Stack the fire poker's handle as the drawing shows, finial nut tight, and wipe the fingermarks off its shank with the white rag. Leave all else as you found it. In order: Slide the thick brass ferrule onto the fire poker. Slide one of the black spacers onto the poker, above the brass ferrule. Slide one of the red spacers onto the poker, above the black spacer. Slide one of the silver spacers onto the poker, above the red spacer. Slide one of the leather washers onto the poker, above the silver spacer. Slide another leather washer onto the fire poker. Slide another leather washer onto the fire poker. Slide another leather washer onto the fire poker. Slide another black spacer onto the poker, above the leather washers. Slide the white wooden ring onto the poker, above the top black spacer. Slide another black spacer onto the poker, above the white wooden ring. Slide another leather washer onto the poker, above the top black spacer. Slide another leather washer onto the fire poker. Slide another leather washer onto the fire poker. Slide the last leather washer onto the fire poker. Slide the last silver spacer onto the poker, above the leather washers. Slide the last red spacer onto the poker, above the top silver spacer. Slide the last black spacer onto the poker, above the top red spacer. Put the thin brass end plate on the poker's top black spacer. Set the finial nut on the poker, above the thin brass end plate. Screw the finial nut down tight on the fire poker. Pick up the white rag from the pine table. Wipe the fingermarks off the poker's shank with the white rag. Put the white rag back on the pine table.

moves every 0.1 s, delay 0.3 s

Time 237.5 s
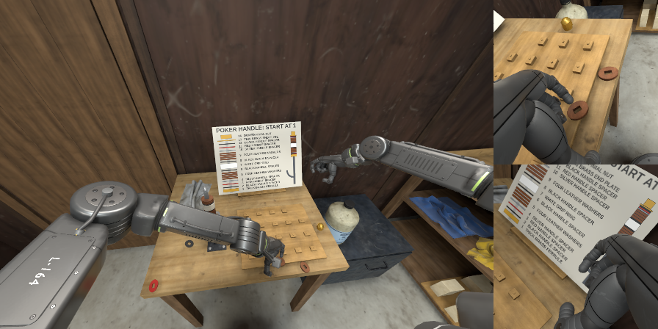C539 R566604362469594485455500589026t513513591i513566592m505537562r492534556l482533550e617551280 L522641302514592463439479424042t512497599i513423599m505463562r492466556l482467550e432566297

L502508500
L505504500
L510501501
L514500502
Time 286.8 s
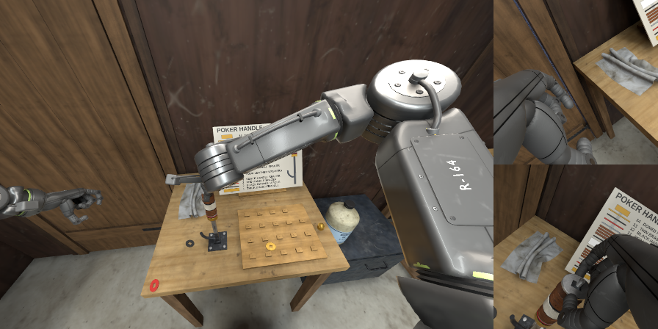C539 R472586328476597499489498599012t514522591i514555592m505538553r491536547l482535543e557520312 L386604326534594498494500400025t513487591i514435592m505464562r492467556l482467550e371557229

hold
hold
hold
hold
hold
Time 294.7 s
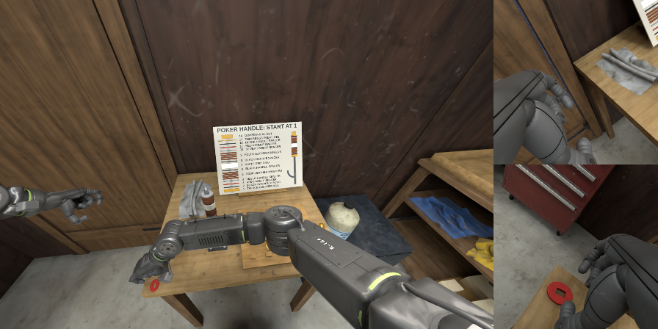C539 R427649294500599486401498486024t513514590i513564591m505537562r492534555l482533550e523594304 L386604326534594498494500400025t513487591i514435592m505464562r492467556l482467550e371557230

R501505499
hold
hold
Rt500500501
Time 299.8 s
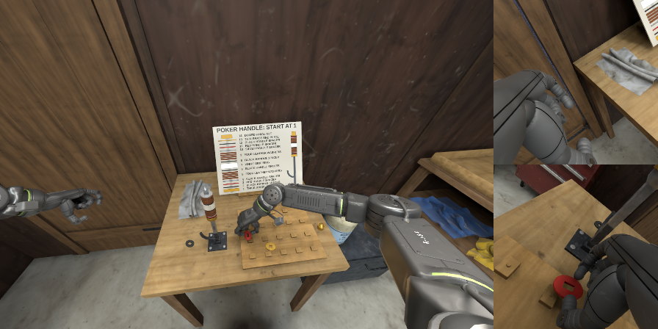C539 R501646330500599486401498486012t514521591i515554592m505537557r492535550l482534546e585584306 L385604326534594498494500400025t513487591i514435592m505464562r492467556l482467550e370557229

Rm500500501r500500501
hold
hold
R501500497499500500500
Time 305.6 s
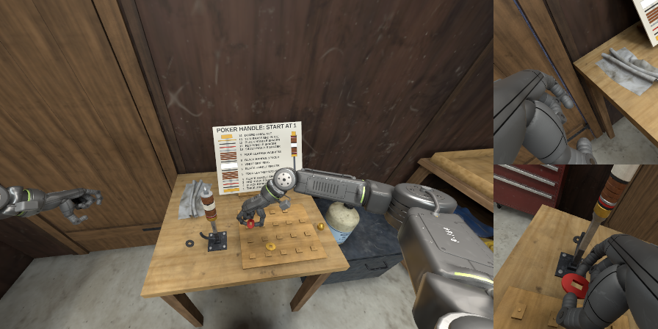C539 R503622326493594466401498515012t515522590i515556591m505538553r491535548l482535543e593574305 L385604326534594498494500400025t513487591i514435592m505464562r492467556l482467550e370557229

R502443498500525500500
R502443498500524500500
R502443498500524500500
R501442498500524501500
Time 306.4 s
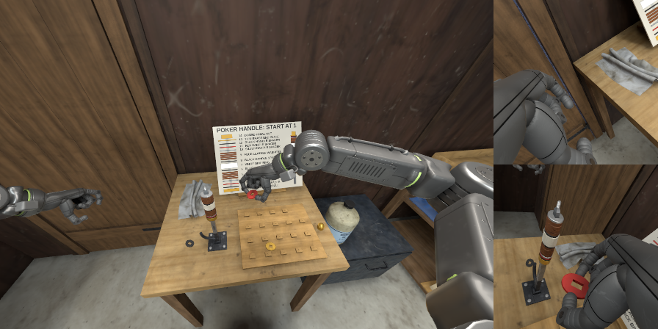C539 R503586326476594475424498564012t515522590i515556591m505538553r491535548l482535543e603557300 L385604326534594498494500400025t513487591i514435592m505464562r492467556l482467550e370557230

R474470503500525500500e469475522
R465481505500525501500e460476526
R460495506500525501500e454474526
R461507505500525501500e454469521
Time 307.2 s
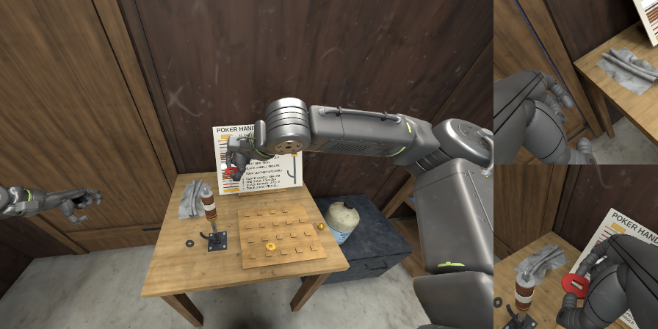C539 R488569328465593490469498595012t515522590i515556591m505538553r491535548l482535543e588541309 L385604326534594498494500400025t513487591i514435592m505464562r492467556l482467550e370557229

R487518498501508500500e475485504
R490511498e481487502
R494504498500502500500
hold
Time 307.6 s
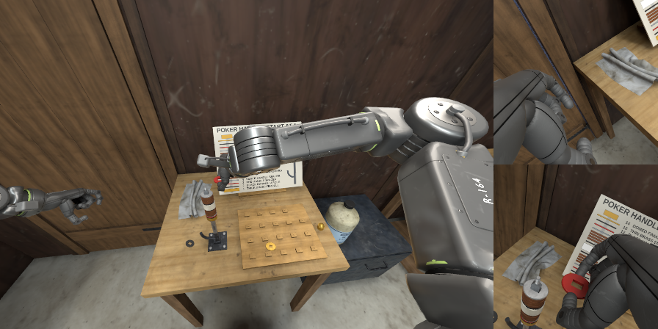C539 R481578329464593498487498599012t515522590i515556591m505538553r491535548l482535543e577533313 L385604326534594498494500400025t513487591i514435592m505464562r492467556l482467550e370557229

hold
R501500499
hold
hold
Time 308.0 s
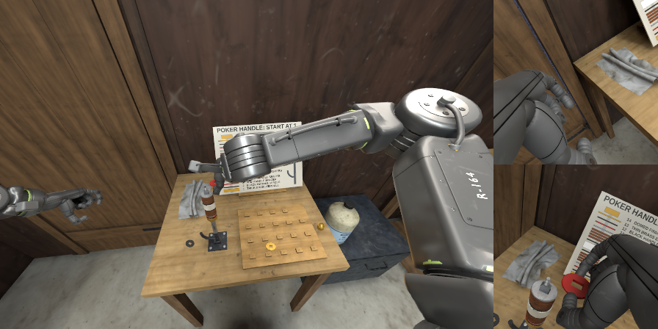C539 R479580329464593499490498599012t515522590i515556591m505538553r491535548l482535543e572529313 L386604326534594498494500400025t513487591i514435592m505464562r492467556l482467550e371557229

R499500499
R497500498
R493500498e490496501
R489501497501499500500e486493501
R486501497e483491501
R485502497e481491501
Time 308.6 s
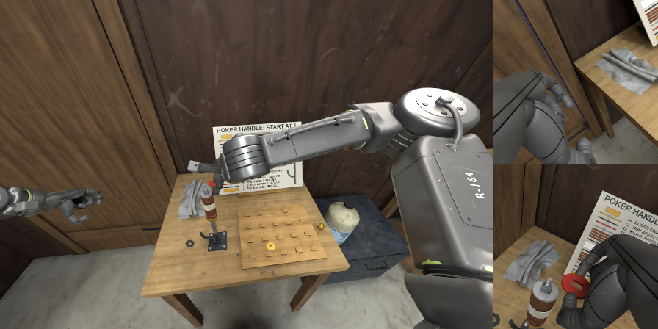C539 R478580329464593499490498599012t515522590i515556591m505538553r491535548l482535543e571529313 L385604326534594498494500400025t513487591i514435592m505464562r492467556l482467550e370557229

R487503498e483493501
R490504498500499499500
R495505498
R499507499
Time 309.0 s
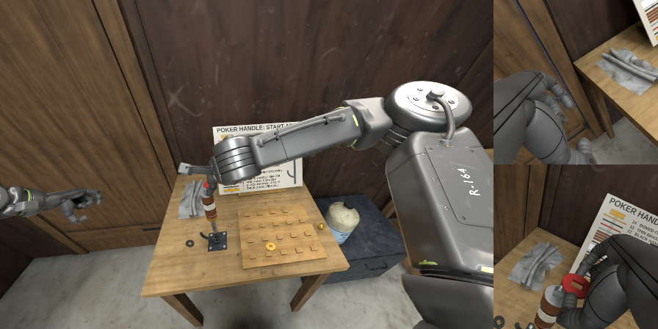C539 R474580328465593499489497599012t515522590i515556591m505538553r491535548l482535543e567527314 L385604326534594498494500400025t513487591i514435592m505464562r492467556l482467550e371557229

R501510499
R501512499
R501512499
R501511499
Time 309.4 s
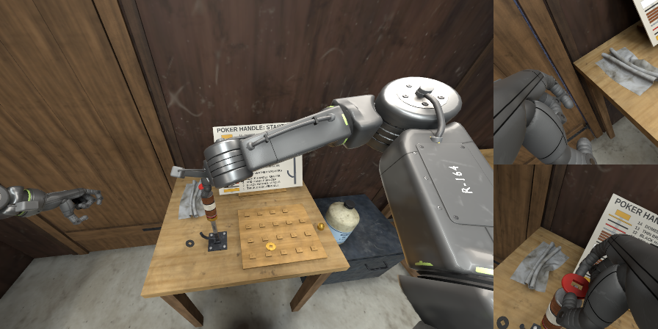C539 R471582328465594499489497599012t515522590i515556591m505538553r491535548l482535543e563526314 L386604326534594498494500400025t513487591i514435592m505464562r492467556l482467550e371557229

R501508499
R501505499
hold
hold
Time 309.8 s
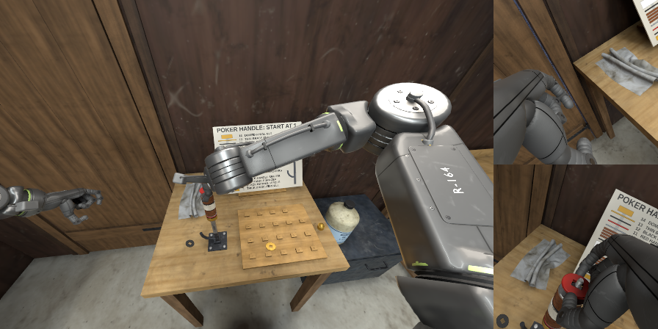C539 R471586328466594498488497599012t515522590i515556591m505538553r491535548l482535543e563528315 L386604326534594498494500400025t513487591i514435592m505464562r492467556l482467550e371557229

hold
R502501499t500502499i501496499 L506502499500501500500t500499499i500502499
Rt499500500i500499500 L512505500500502500500t500496499i500505499m500500499r500499498l501500499
R503500500t500499500i500501500 L523512500500504499500t500499500i500501500m500500501r500500499l501500500
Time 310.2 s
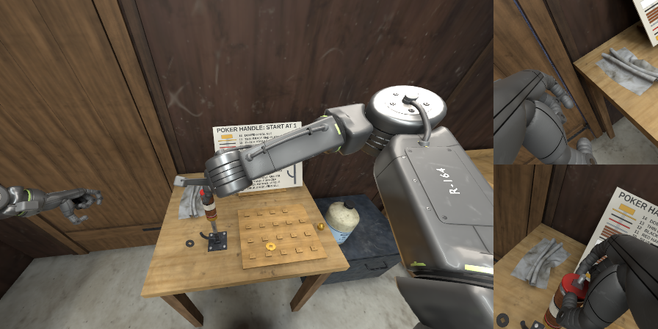C539 R471587328465594499488497599012t515522590i515556591m505538553r491535548l482535543e562529315 L386604326534594498494500400025t513487591i514435592m505464562r492467556l482467550e370557229

R503500500t500498500i500501499 L534519501500505498500m500500501
R503500500t500497500i500502499 L545526501500507498500r500500501l500500501
R504500500t499496501i499502500 L553530502500508497500i500499500
R509498500t498491501i499508500m500499503r500499502l500500501 L557532502500509497500
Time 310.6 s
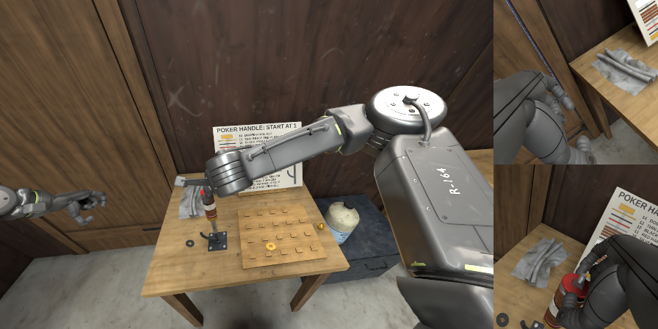C539 R471587328465594498488497599013t515522589i514558592m505538553r491535548l482535543e563529315 L390607326535594497492500400022t513485590i514438591m505464562r492466555l482467550e371557230

R517497501t498493501i499507500m500500505r500499505l501498503 L559534502500509496500
R528497504t499496500m500500505l500498504e529500493 L560534501501509497500e507512526
R538499508500498500500m500500505l500499502e540502490 L561534501501509496500e507513530
R548502513500497500500m500499504r500500502l500500501e552507485 L561534501501509497500
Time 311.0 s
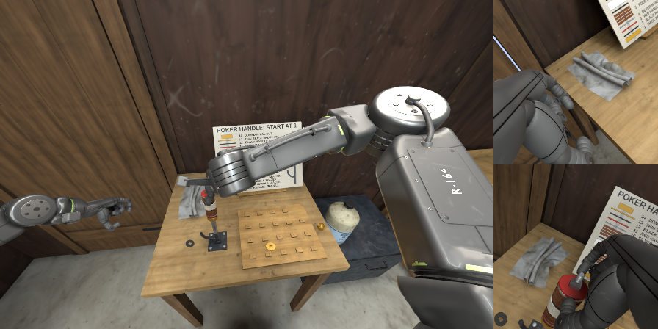C539 R473587328466594498488497599023t514515590i514563591m505537555r491534549l482535544e564529315 L406616327537593493483500401023t513486591i514436591m505464563r492466556l482467550e371560234

R556506517500495500500m500499503l500500501e561513480 L560535501500509497500
R562510521500494500500m500500502r500500502e565518474 L556536501500509497500
R565512523499493500500l500500501e565520468 L549536500500508497500
R566513524499493500500r500500502l501500501e561521464 L538535500
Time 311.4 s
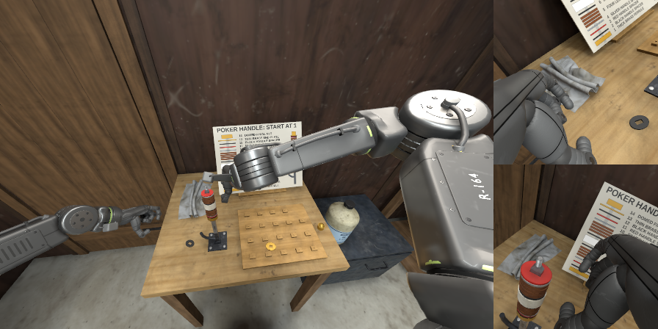C539 R485587331465594498486497599026t513513590i513566591m505537561r491534553l482533547e575530312 L425628327540591490473501404023t513486591i514436591m505464563r492466556l482467550e373564243

R566512524499492499500l501500501 L528533499501503499500
R566512525500492499500l501500501 L517527498501502499500
R566513525500492499500l500500502 L509519498
R566513525500493500500l500500501 L504511499
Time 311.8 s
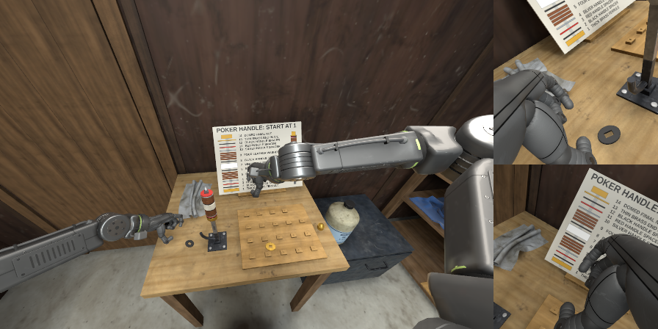C539 R505591339466594494479498598026t513513590i513566591m505537562r491534555l482533548e595536303 L439639327541590486466501406023t513486591i514436591m505464563r492466556l482467550e377570252

R566513525500493500500 L502505499500500500500
R566513525500493500500
R566513526500492499500
R566513526500492499500
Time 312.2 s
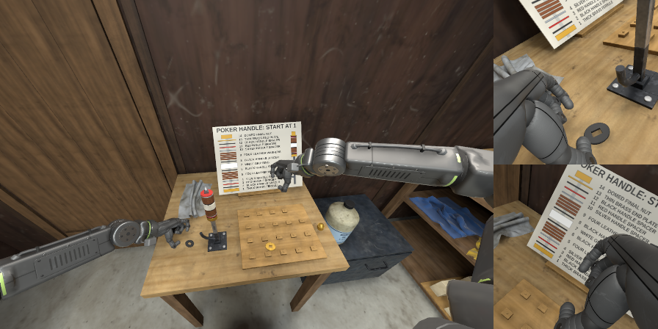C539 R526595347467594491470499596026t513513590i513566591m505537562r491534556l482533550e610543290 L443646327542590486464502407023t513486591i514436591m505464563r492466556l482467550e380574255

R565512525500492499500e506508490
R561511523500493499500e504506494
R554509520501494499500e501503498
R541507515501495500500
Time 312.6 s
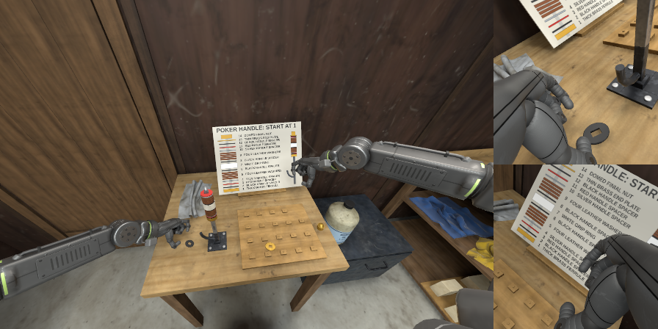C539 R547600355468594487463500593026t513513590i513566591m505537562r491534556l482533550e616549282 L443646327542590486464502407023t513486591i514436591m505464563r492466556l482467550e380575255

R528505510501496500500
R516502505
hold
hold
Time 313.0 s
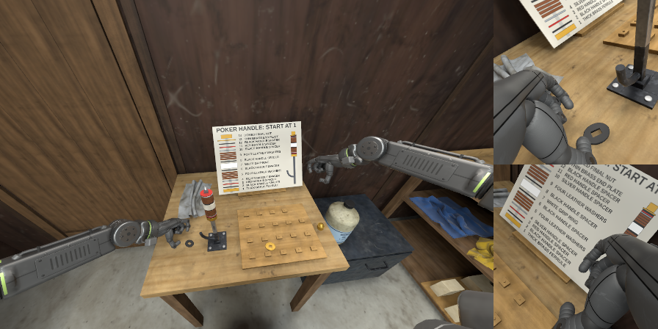C539 R563603361468594485457499590026t513513590i513566591m505537562r491534556l482533550e617550280 L443646327542590486464502407023t513486591i514436591m505464563r492466556l482467550e380574255

hold
hold
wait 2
R498499499
L499500498
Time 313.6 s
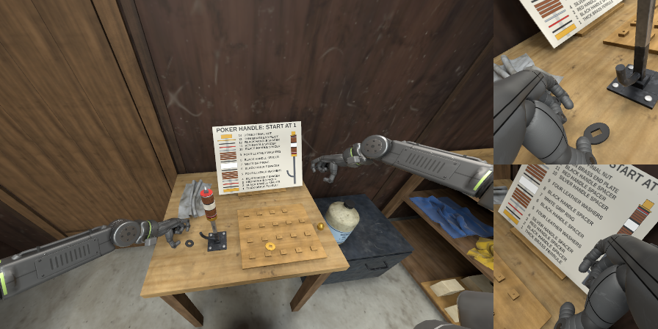C539 R566603363469594485455499589026t513513590i513566591m505537562r491534556l482533550e617551280 L443646327542590486464502407023t513486591i514436591m505464563r492466556l482467550e380574255

R498500499
hold
hold
hold
L501501499
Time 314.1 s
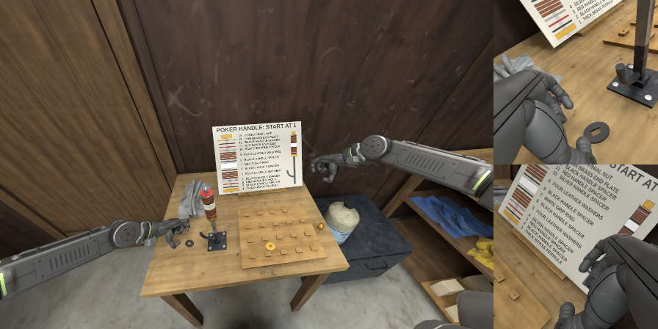C539 R566603363469594485455499589026t513513590i513566591m505537562r491534556l482533550e617551280 L442646327542590486464502407023t513486591i514436591m505464563r492466556l482467550e380574255

L502504499
L505509498
L507514497
L508517496
L509518496
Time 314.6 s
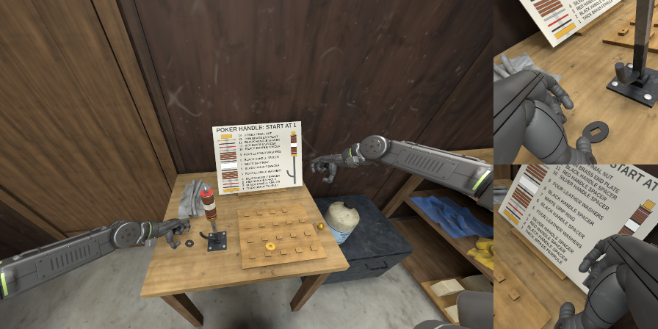C539 R566604363469594485455499589026t513513590i513566591m505537562r491534556l482533550e617551280 L443647327542590486464502407023t513486591i514436591m505464563r492466556l482467550e380575255

L508516497
L506513497
hold
L502505498
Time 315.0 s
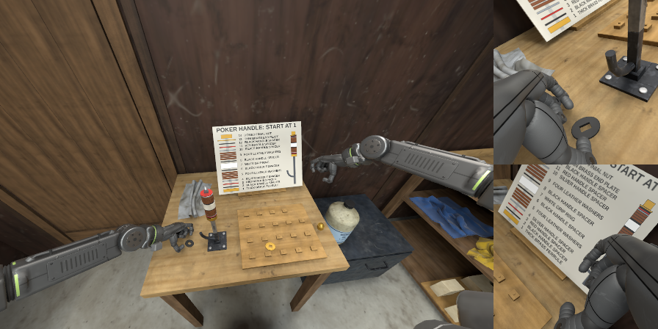C539 R566604363469594485455499589026t513513590i513566591m505537562r491534556l482533550e617551280 L445652326542590486464502407023t513486591i514436591m505464563r492466556l482467550e381577257

hold
hold
hold
Lt500498501i500503500
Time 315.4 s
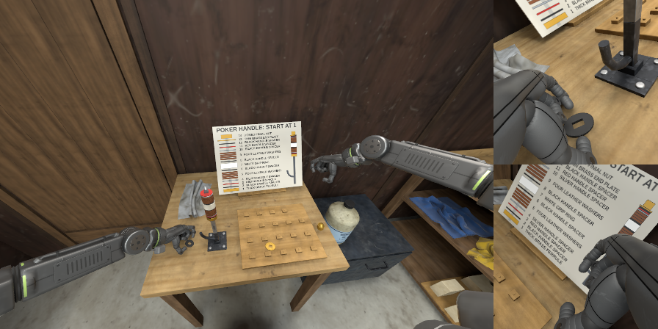C539 R566603363469594485455499589026t513513590i513566591m505537562r491534556l482533550e617551280 L446654326542590486464502407023t513485590i514436591m505464563r492466556l482467550e382579258

Lt501496500i501505500
hold
Li500505500
Li500505500
Lt499497501i500505500
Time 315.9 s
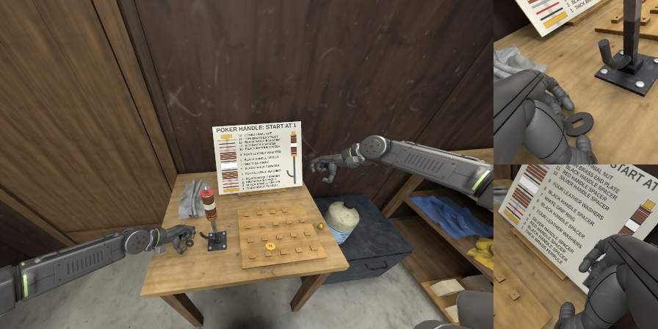C539 R566604363469594485455499589026t513513590i513566591m505537562r491534556l482533550e617551281 L446655326542590486464502407020t514484590i514440591m505464563r492466556l482467550e382579258

Lt499496501i500505501
Li501505501
Lt499499501i500501500
Lt499498499i500502498m500500499r500500499l500500499
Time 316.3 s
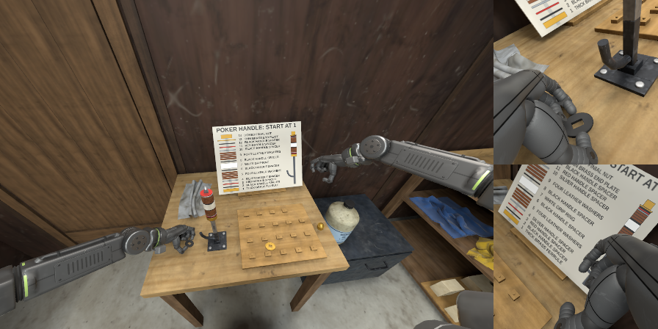C539 R566604363469594485455499589026t513513590i513566591m505537562r491534556l482533550e617551281 L446655326542590486464502407015t515482590i515445591m505464563r492466556l482467550e382579258

Lt499497499i500503498m500500497r500500497l500500498
L501499499t500496499i501505498l501500498
L501497499t499496499m500500497l501500498
L500492499m500500497r500500498l501500498
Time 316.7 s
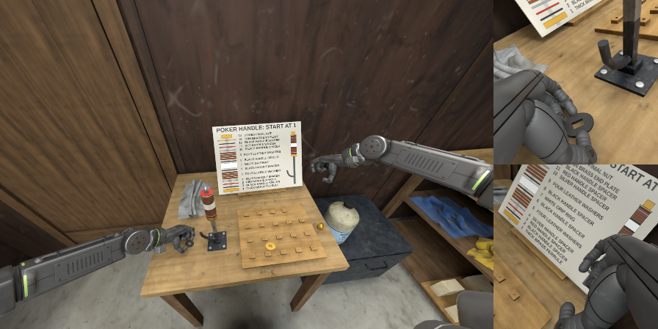C539 R566604363469594485455499589026t513513590i513566591m505537562r491534556l482533550e617551281 L446655326542590486464502407013t515480590i515446592m505464562r492466555l482467550e382579258

L500488499
L501483496t499499499i500504499m500500498r500500498l500500498
L503482492r500499498l500499499e495487498
L507481484i501504498r500499499
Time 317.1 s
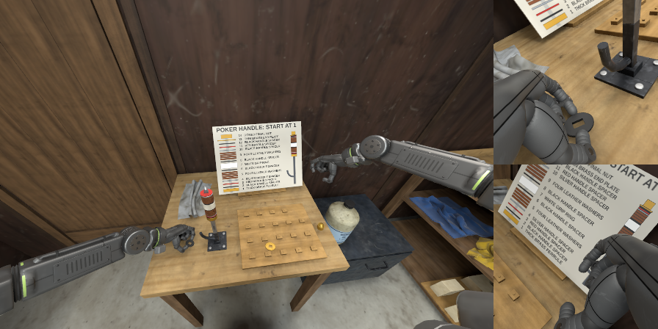C539 R566604363469594485455499589026t513513590i513566591m505537562r491534556l482533550e617551280 L447653326542590486464502407012t515479591i515445592m505463558r492466552l483467547e382579257

L510481476i501505498
L514481468
L517482462
L521484461
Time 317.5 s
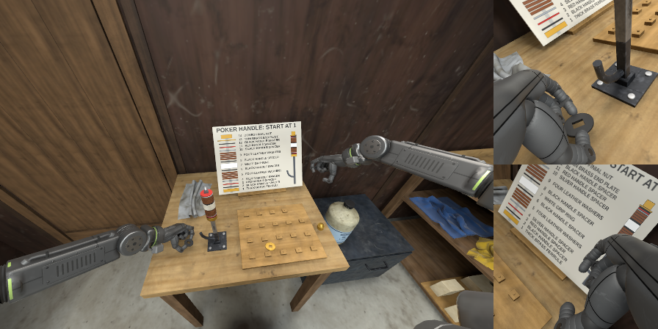C539 R566604363469594485455499589026t513513590i513566591m505537562r491534556l482533550e617551280 L448648323542590486465502407012t514479591i515446592m505463557r492466551l482466546e380575256

L525487465t500497498
L530491474
L535496485m500499499r500499499l500500499
L540500496
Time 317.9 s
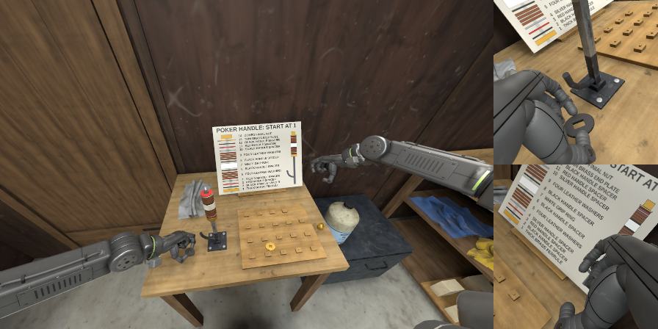C539 R566604363469594485455499589026t513513590i513566591m505537562r491534556l482533550e617551280 L453643312541590486465502406012t514479591i515446592m505464557r492466551l482466546e377574250

L544504503
L546506508t500499499i501504498
L548506509m500501501e528526531
L548506510r500501501l500500501
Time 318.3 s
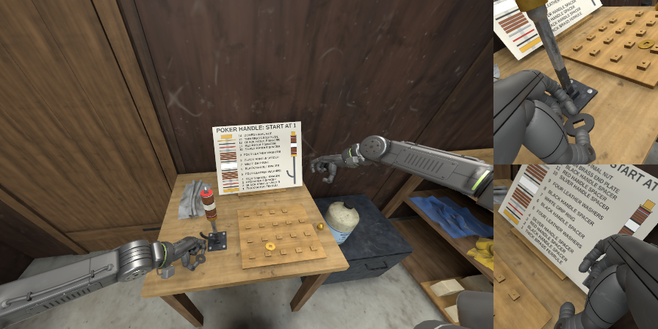C539 R566604363469594485455499589026t513513590i513566591m505537562r491534556l482533550e617551281 L464642308541590486464502407012t515479591i515445593m505463556r492465550l482466545e378579250

L548506510
L547507510
L546507510t500498499i500505498
L542507508r500499499l500500499
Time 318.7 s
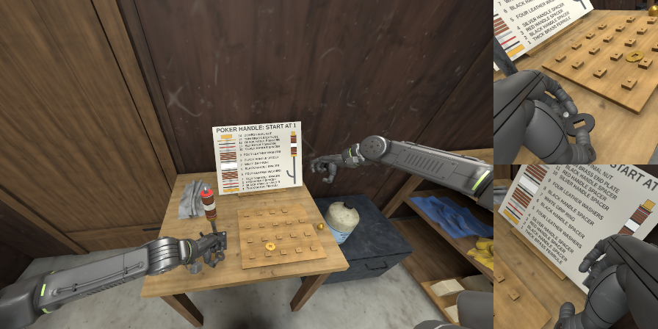C539 R566604363469594485455499589026t513513590i513566591m505537562r491534556l482533550e617551280 L480644311541590486464502407012t515479591i515446592m505463557r492465550l482466545e387587259

L536506507t500497498m500499499
L526505505
L517504502r500500499
Lt499498498i501505498
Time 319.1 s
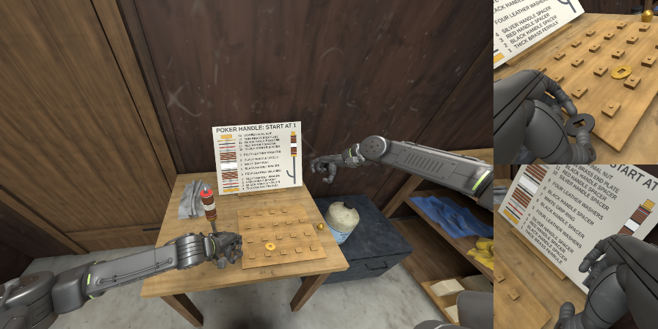C539 R566604363469594485455499589026t513513590i513566591m505537562r491534556l482533550e617551280 L494646314541590486464502407012t515479591i514446592m505464557r492465550l482466545e398595267

Lt499499499i501504498
Lm500501501r500500501
Ll501500501
hold
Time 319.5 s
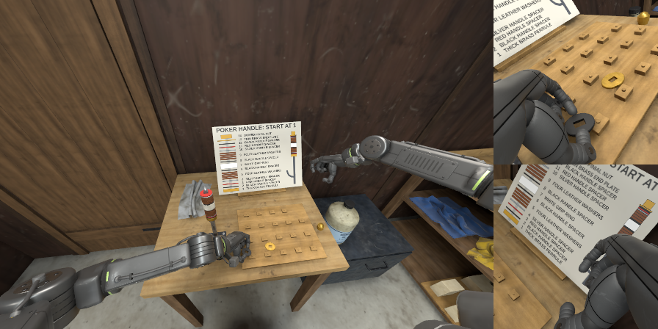C539 R566604363469594485455499589026t513513590i513566591m505537562r491534556l482533550e617551280 L500648315542590486464502407012t515479591i514445593m505463556r492465549l482466545e404598270

hold
L501500499500500499500
L503500498499500498500
L506500496498500496500
L509501495498500494500
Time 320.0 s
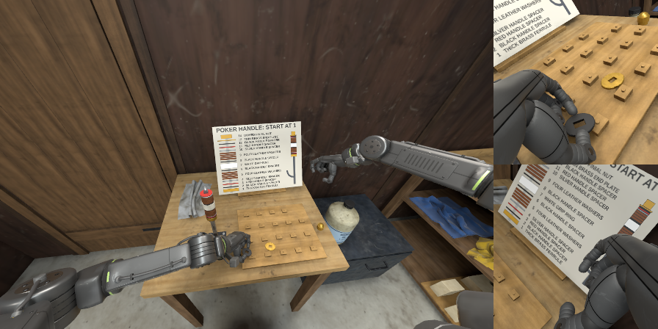C539 R566604363469594485455499589026t513513590i513566591m505537562r491534556l482533550e617551280 L500648315542590486464502407012t515479591i515445592m505464557r492465550l482466546e404599270

L510502494498500494500
L509502495498500494500
L506503497e503501501
L503504498
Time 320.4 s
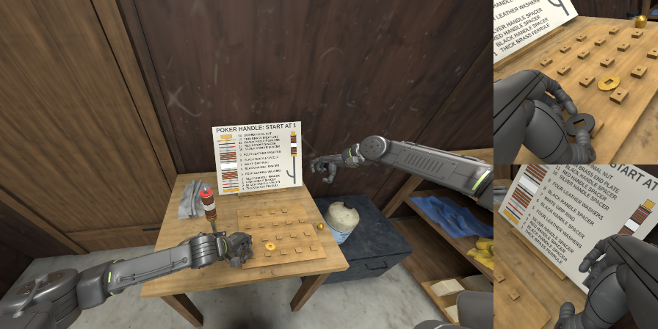C539 R566604363469594485455499589026t513513590i513566591m505537562r491534556l482533550e617551280 L502648314545588485465502407012t515479591i515446592m505464557r492465550l482466546e405599270

hold
L500502498
hold
hold
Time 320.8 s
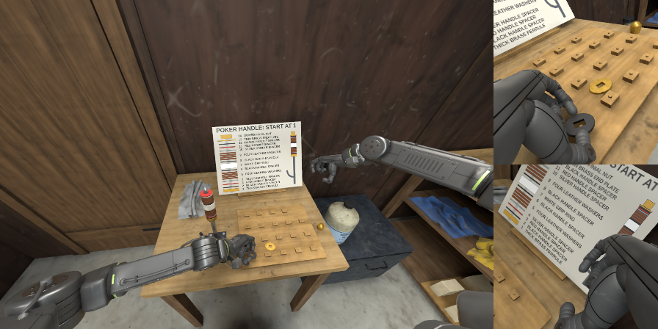C539 R566604363469594485455499589026t513513590i513566591m505537562r491534556l482533550e617551280 L504649313549586483465502406012t515479591i515446592m505464557r492465550l482466546e406601269

L499500499
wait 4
L499500499
hold
hold
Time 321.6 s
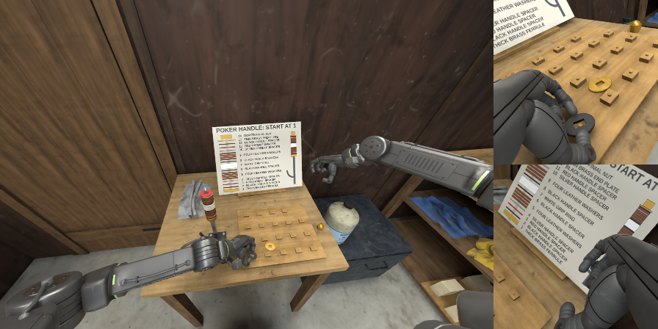C539 R566604363469594485455499589026t513513590i513566591m505537562r491534556l482533550e617551280 L504650313549585483465502406012t515479591i515446592m505464557r492465550l482466546e406601269

Lt500499499i500502499
Lt499500500i500501500
L499500499t500501500i500499500
Lt500502500i500498500
Lt500503500i500497500
Lt499504500i499494500m500500501r500500501l500500501
Li499494500m500500503r500501502
Lt499501500m500500504r500502503l500501502
Lm500500504l500501502
Li500500499r500500502l500501502
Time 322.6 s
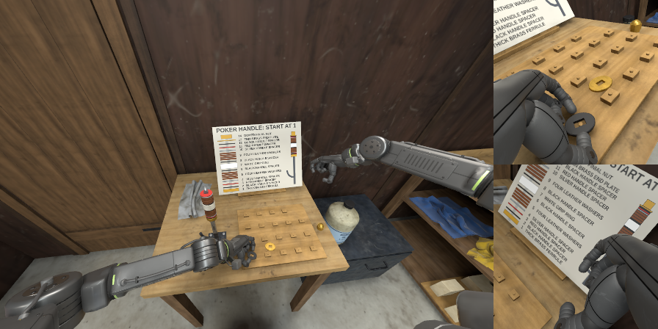C539 R566604363469594485455499589026t513513590i513566591m505537562r491534556l482533550e617551280 L504650313549585483465502406017t515482591i515442592m505464557r492465551l482466546e406601269

L500500499501500502500r500500502
L501502498502500506500m500500501l500500501
L501503498504500510500l500500501
L502504498506500514500
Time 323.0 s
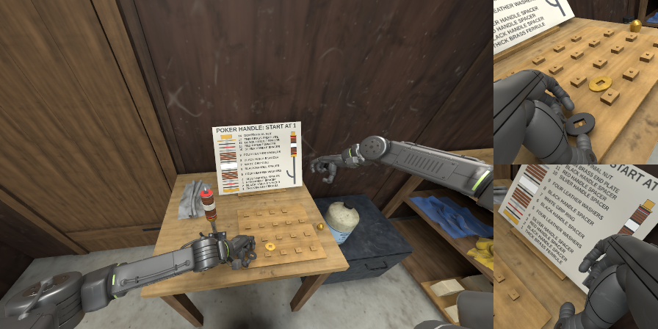C539 R566604363469594485455499589026t513513590i513566591m505537562r491534556l482533550e617551280 L504650313549585483465502406020t514483591i514438592m505464562r492466554l482468549e406601269

L501503498505500513500
hold
hold
hold
